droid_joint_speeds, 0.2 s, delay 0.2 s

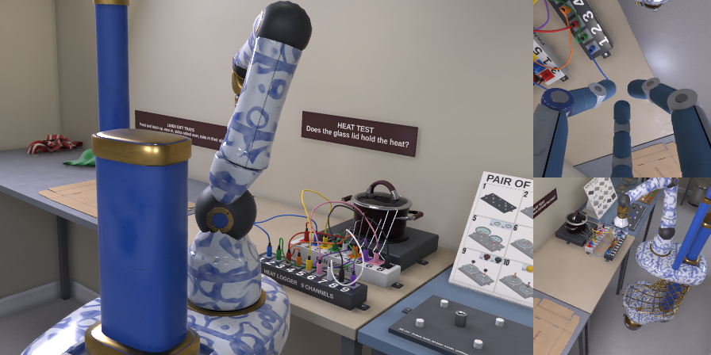R joints 67 17 105 115 -17 70 -66, 361 145 269, 0 0 -100, -35 94 0, 15, tips 0 -16 147, 13 7 146, -13 8 147. Torso joints 561. Base. Camera -775 -555 590, 84 48 -24, 50 -87 4

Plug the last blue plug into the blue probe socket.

[0.00, 0.00, 0.00, 0.00, 0.00, 0.00, 0.00, 0.59, 0.000, -0.032, 0.000, 0.029, 0.014, 0.000, -0.028, 0.017, 0.000, 0.000, 0.000, 0.000, 0.00]
